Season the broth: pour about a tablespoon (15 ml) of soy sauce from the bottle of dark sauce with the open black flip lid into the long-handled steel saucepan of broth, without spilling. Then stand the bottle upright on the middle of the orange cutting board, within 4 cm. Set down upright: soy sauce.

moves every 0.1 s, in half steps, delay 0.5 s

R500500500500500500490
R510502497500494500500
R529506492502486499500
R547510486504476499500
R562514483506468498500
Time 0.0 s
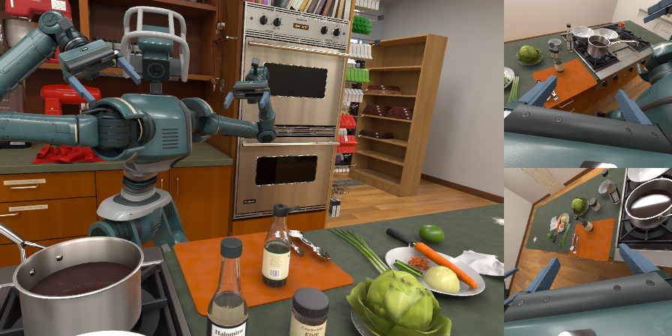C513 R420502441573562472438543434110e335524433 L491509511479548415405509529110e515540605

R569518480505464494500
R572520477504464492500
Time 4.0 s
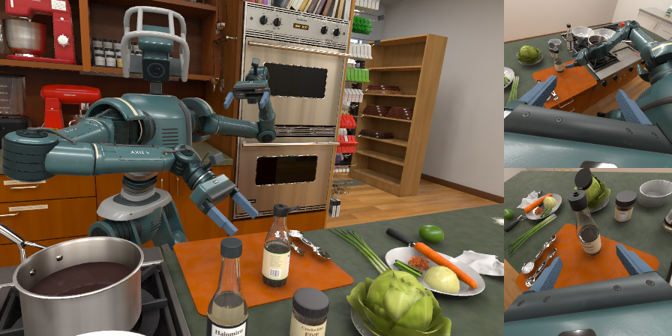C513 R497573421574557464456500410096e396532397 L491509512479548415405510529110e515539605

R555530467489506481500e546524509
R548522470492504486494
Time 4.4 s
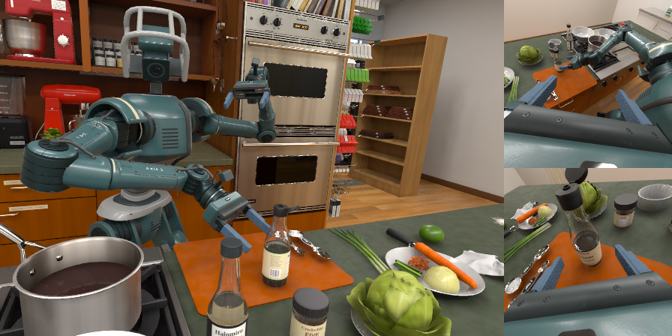C513 R508581414577545455450500414095e407538398 L491509512479549415405509529110e515539605

R514504492
hold
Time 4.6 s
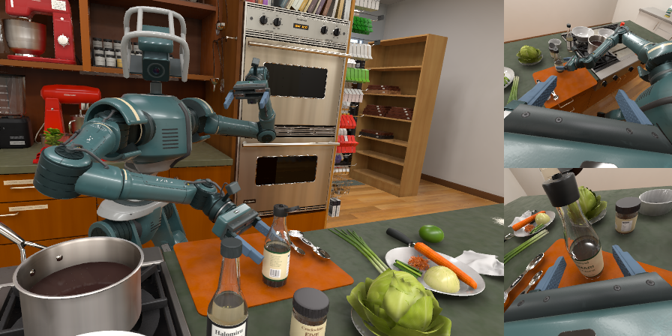C513 R515585411579537451448499415085e412540399 L491509511479549415405509529110e515539605

R500500500
R500500500500500500460
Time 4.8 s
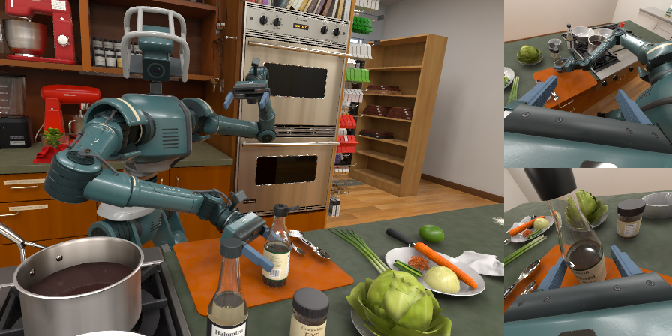C513 R519587408580534450447500415081e415542400 L491509511479549415405509529110e515539605

R500500500500500500460
R500500500500500500460
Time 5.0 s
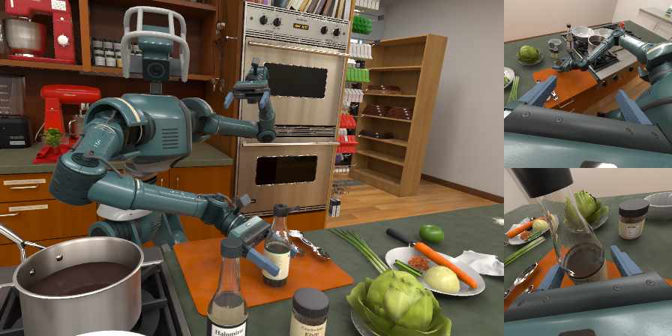C513 R520587407580534450447500415081e416542400 L491509511479549415405509529110e515539605

R500500500500500500460
R499500498500500500460
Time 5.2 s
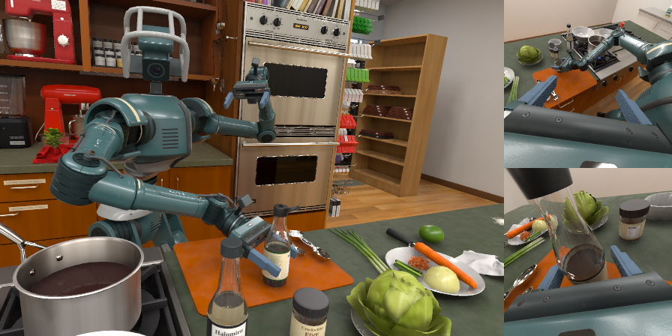C513 R521587407580534450447500415081e416542400 L491509512479549415405509529110e515539605

R500500500500500500490
R500498500500500500490
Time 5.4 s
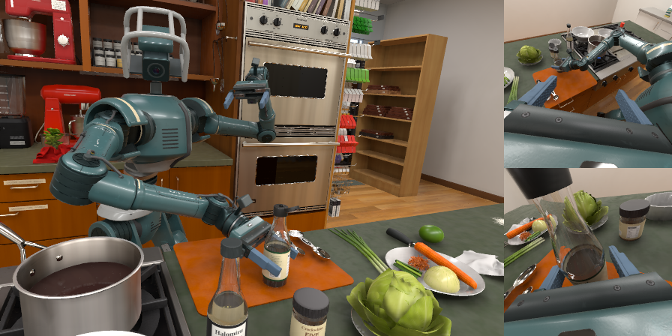C513 R521587407580534450447500415066e416542400 L491509511479549415405509529110e515539605

R500482500500500500490
R498462501
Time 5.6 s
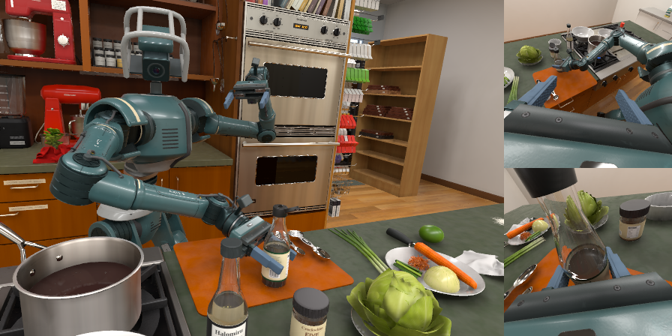C513 R521587407580534450447500415058e416542400 L491509512479548415405509529110e515539605

R500452500
R500456500
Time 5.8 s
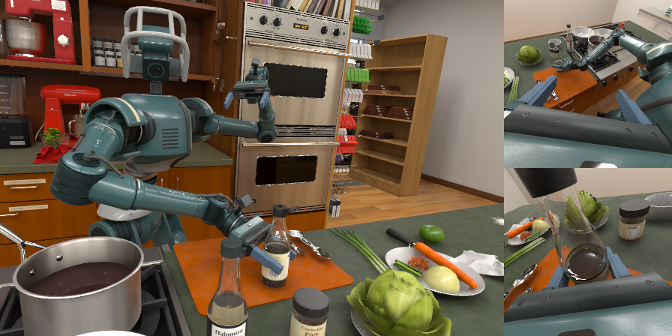C513 R521587407580534450447500415058e416542400 L491509512479548415405509529110e515539605

R500472500
hold
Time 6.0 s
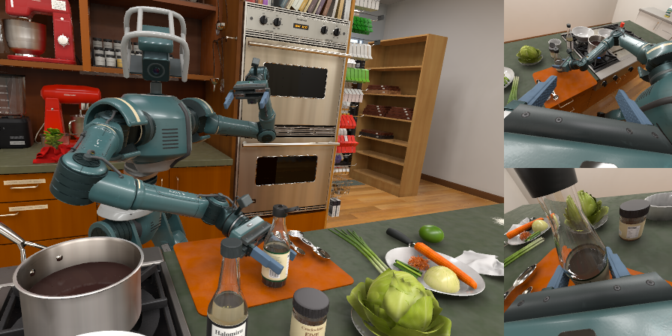C513 R520587407580534450447500415058e416542400 L491509511479549415405509529110e515539605

hold
hold
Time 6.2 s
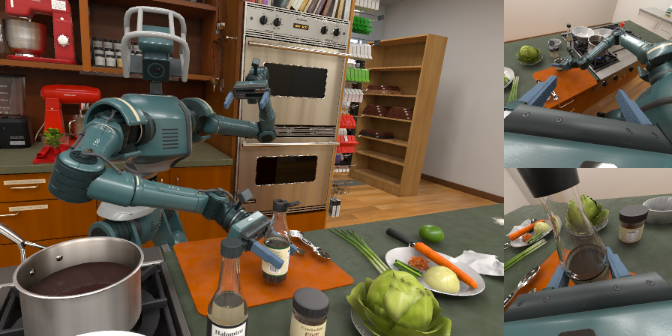C513 R520582407580534450447500415058e415540399 L491509511479549415405509529110e515539605

R496476501502502499500
R492452499505502496500
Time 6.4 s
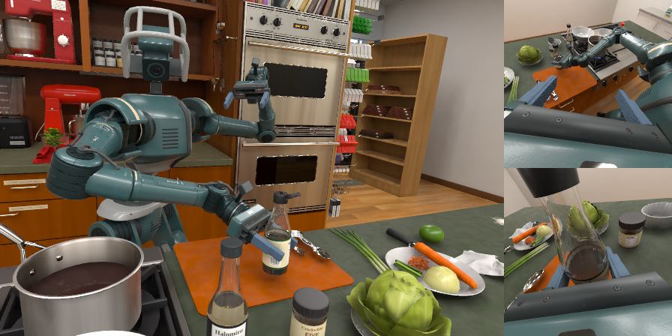C513 R521578407580534450447500415058e414539399 L491509511479549415405509529110e515539605

R485446496516502491500
R478456494525504484500
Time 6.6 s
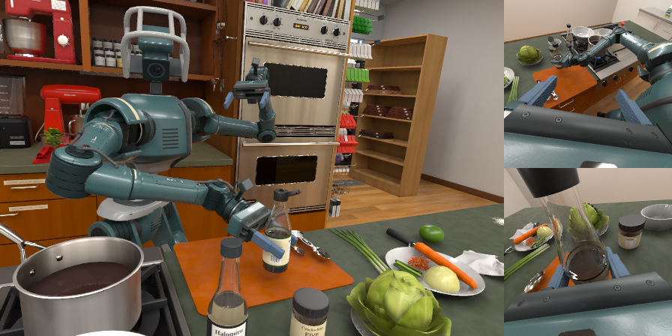C513 R520578407580534450447500415058e414539399 L491509511479549415405509529110e515539605

R467460489532504479500
R458458486532504479500
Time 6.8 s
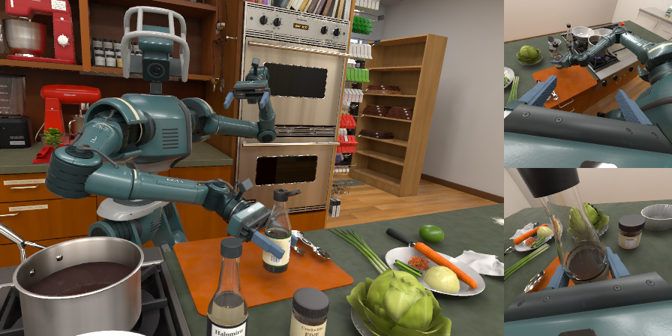C513 R520577407579534450446500416058e414539399 L491509511479549415405509529110e515539605

R447456481531504478500
R439458480531504478500
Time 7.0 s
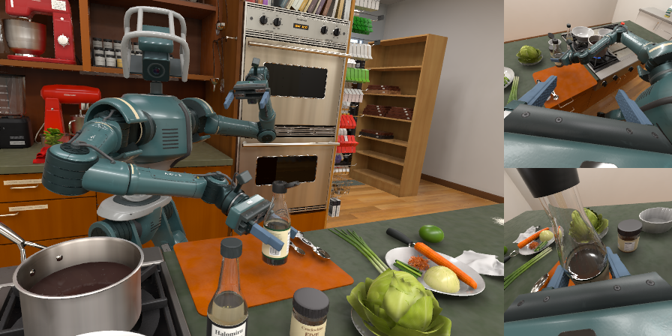C513 R519571407580534451446506416058e411537398 L491509511479548415405509529110e515539605

R427460474531506478500
R418460473531506478500
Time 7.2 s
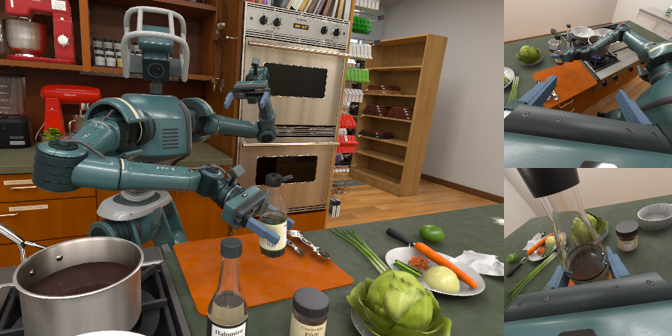C513 R516567406582534453445520419058e405536398 L491509511479548415405509529110e515539605

R409462470531504478500
R406462469531504478500
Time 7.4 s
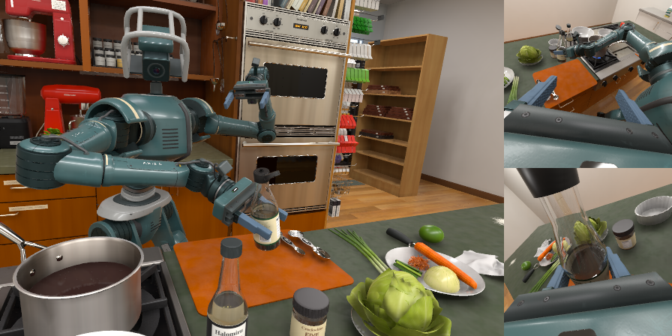C513 R510563404584532456446534423058e397534398 L491509511479548415405509529110e515539605

R405466468530504476500e383484557
R405468468528504477500e389496568
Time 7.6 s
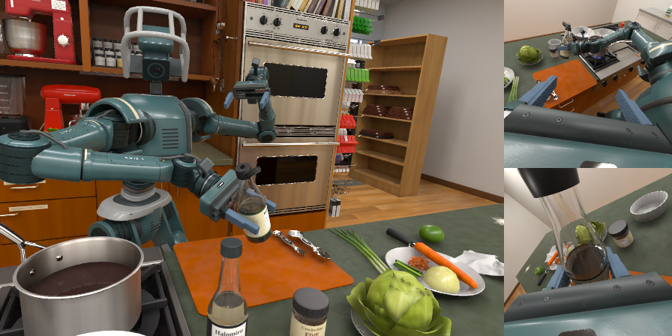C513 R503558401585530458448547428058e386532399 L491509511479548415405509529110e515539605

R407474471528504477500e401502574
R415478475530504476500e417508573
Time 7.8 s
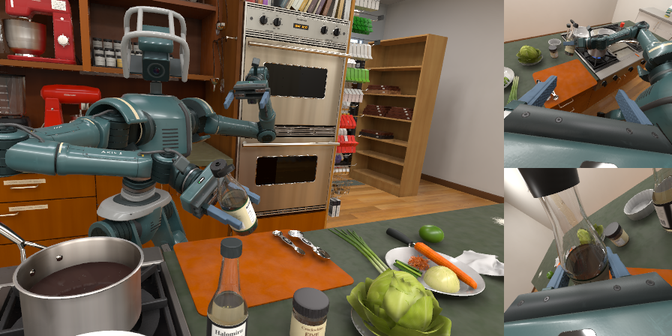C513 R493554398587528460451559436058e373530402 L491509511479548415405509529110e515539605

R434486484528502477500
R452492488526502478500
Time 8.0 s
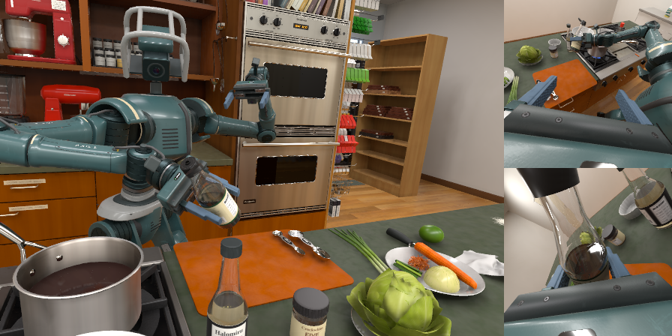C513 R483551395589524461456570444058e361527408 L491509511479548415405509529110e515539605

R472498496523502484500
R487500499518500487500
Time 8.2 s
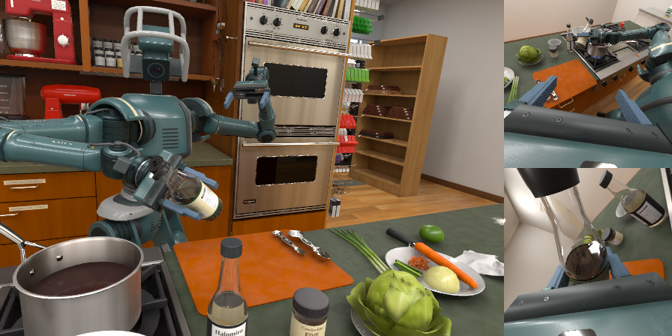C513 R473548392590521462462579453058e349528416 L491509511479548415405509529110e515540605

R497502502510500493500
hold
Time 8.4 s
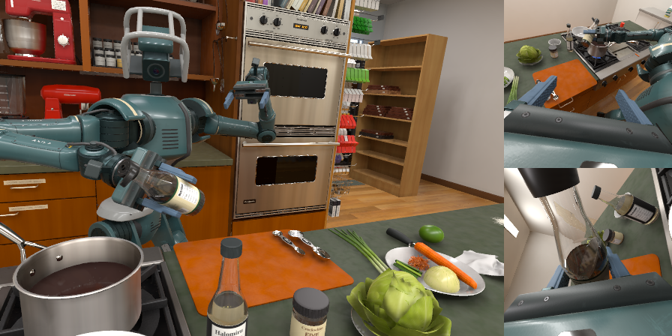C513 R466546390592517463469587462058e342529423 L491508511479548415405509529110e515539605

hold
hold
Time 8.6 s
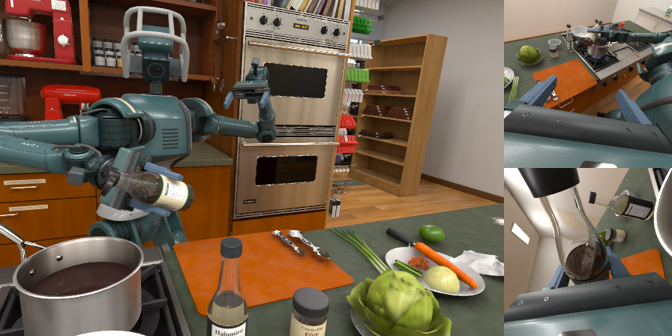C513 R462546389592513464475592470058e339533427 L491509511479549415405509529110e515539605

R501494502509500491500
R501492502519500482500
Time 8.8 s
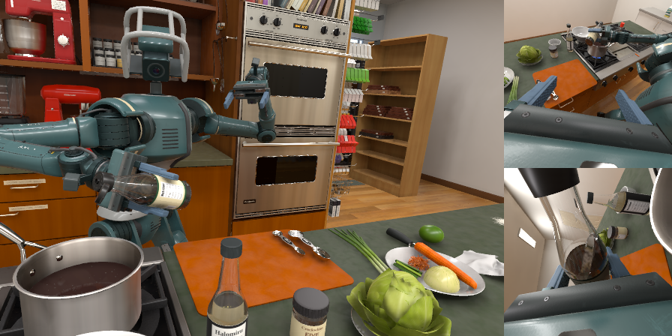C513 R462546389593512464478594474058e338535428 L491509511479549415405509529110e515539605

R500492500524500478500
R500494500525498480500
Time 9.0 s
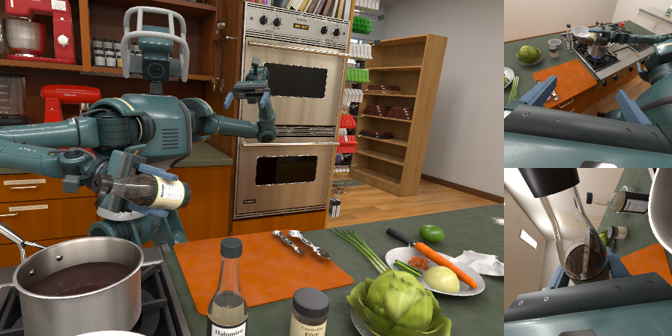C513 R462547389593512464478594474058e338535428 L491509511479549415405509529110e515539605

R500496500525498480500
R500496500526500478500
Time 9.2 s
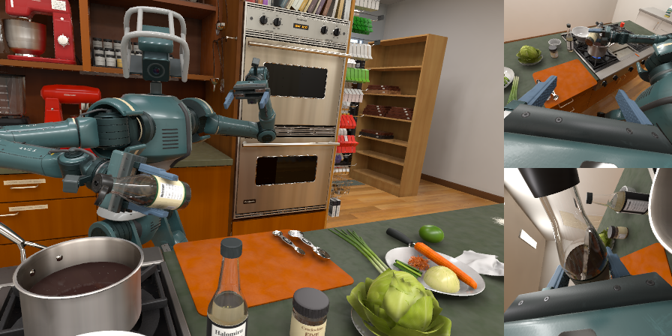C513 R462546390593511465480595477058e338536428 L491509511479549415405509529110e515539605

R498496501526500478500
R498496501523500481500
